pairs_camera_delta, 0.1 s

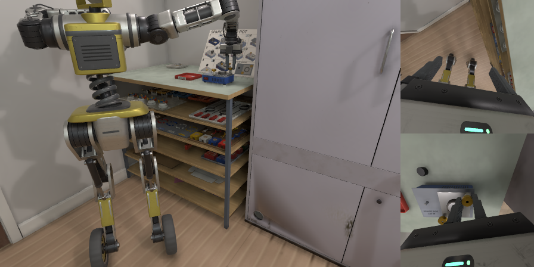R 167 -364 1343, 2 91 41, 93 14 -35, 24. L -479 -411 1316, 3 91 41, 97 -13 22, 110. Base. Camera 1156, -3 -91 -41

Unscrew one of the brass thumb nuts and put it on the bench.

R: position x=+0 y=-4 z=-2 rotation rx=+0.0 ry=+0.2 rz=+0.1 grip=-24 | L: position x=+0 y=+0 z=+0 | base forward=+0 left=+0 turn_left=+0.0
